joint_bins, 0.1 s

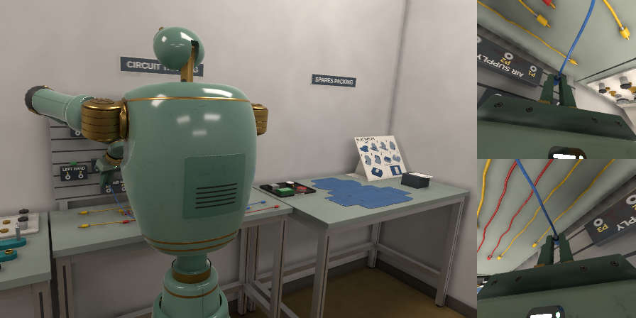R joints 99 7 -121 98 -146 88 -68, 494 -45 107, 47 -19 -87, 55 83 12, 12. L joints 107 30 -126 118 -152 87 -80, 482 181 139, 48 21 -85, -44 90 -2, 12. Torso joints 353. Base. Camera -887 381 523, 84 -51 -20, -51 -86 5

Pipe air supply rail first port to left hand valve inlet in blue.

125 118 129 120 127 121 122 0 133 140 123 133 128 117 115 0 128 128 128 128
